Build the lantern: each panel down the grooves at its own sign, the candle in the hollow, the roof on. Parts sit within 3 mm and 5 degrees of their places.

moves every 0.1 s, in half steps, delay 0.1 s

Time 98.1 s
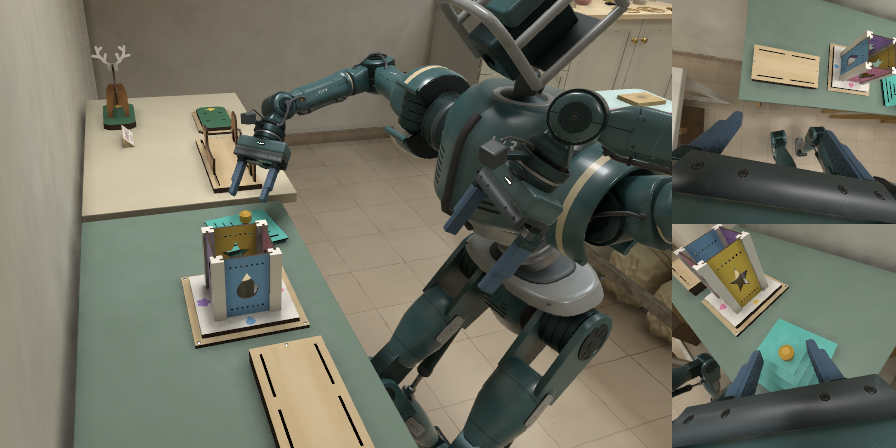C530 R460647525476569431405500532060e531601610 L546603408456590499479491597110e637560374

hold
R499526489
R495552482500500500480
R493558479
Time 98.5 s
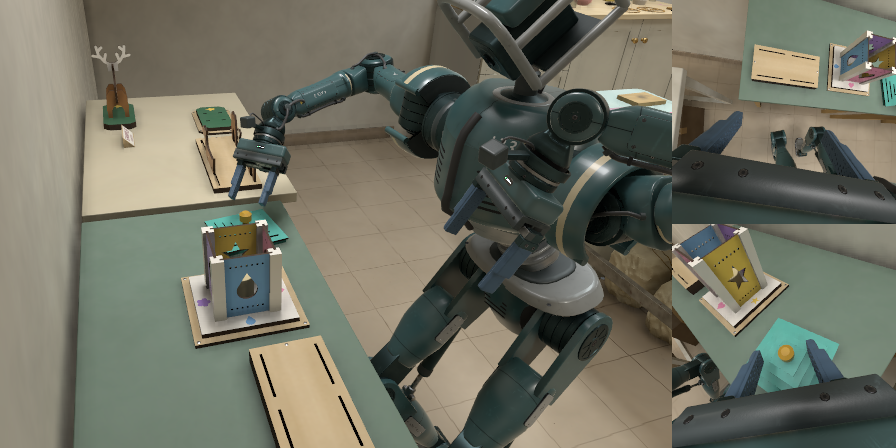C530 R460651524476569431405499532060e530601610 L546603408456590499479491597110e637560374

R494544484
R498530487
R498518493
R499508498
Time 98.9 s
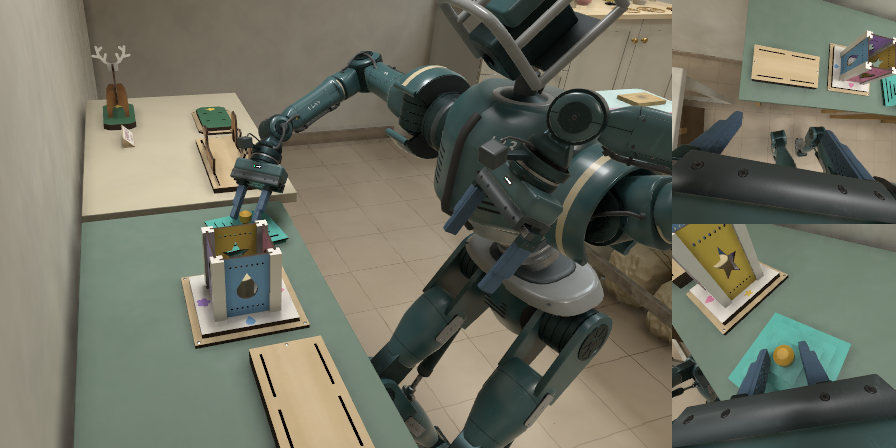C530 R459660520476569431405500532040e524599608 L546603408456590499479491597110e637560374

hold
hold
R500500500500500500460
hold
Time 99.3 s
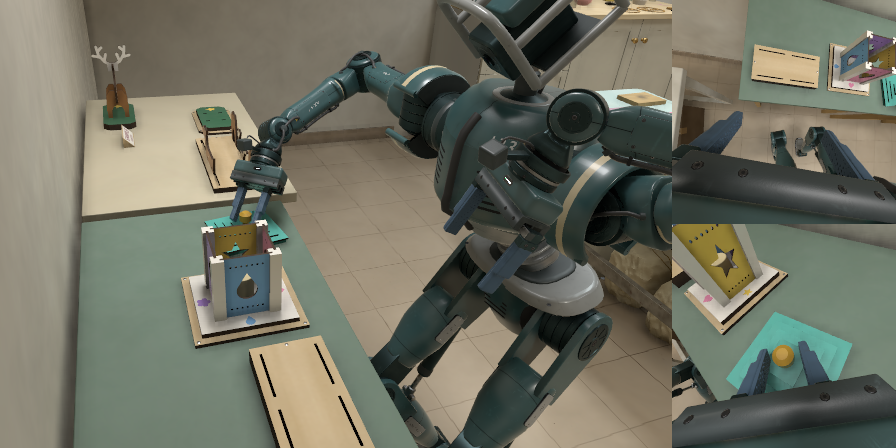C530 R459660520476569431405500532039e524599608 L546603408456590499479491597110e637560374

hold
hold
hold
hold
R500484500
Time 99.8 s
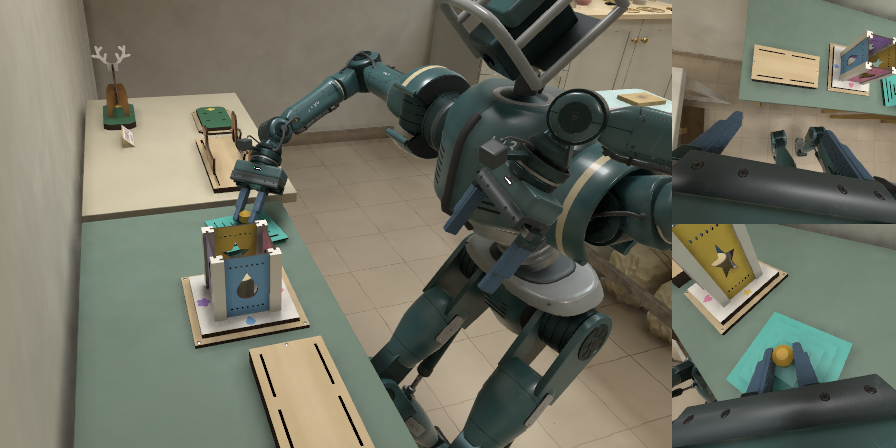C530 R459660520476568431405500532025e524599608 L546603408456590499479491597110e637560374

R500456500
R501426498e519508505
R501402496
R502392486500502500500
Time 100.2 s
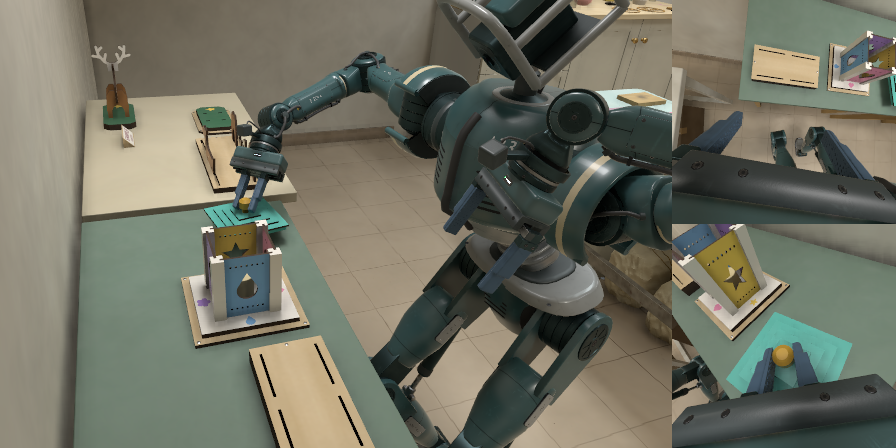C530 R459649520476569431405500532025e526600609 L546603408456590499479491597110e637560374

R504392472498504499500
R505402452498508499500
R506414433500508500500
R509434415500508500500
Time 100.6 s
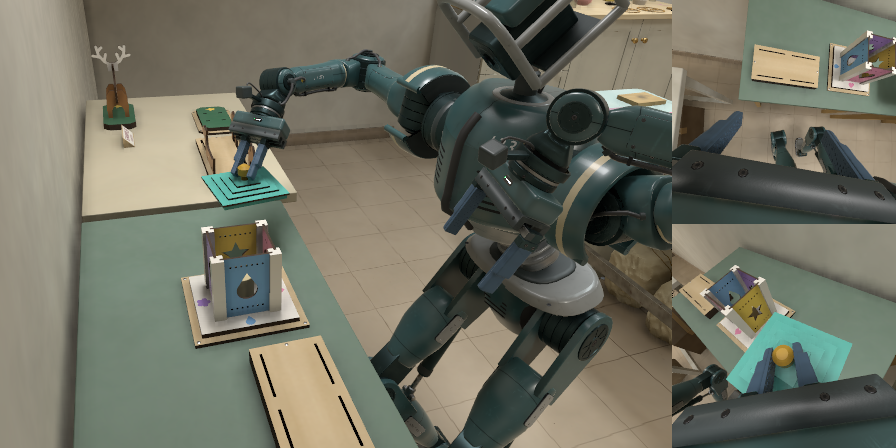C530 R460626511473569433407500537025e521598607 L546603408456590499479491597110e637560374

R511454401498510499500
R512472393498510499500
R512488391498508499500
R510496391498508499500e411468427
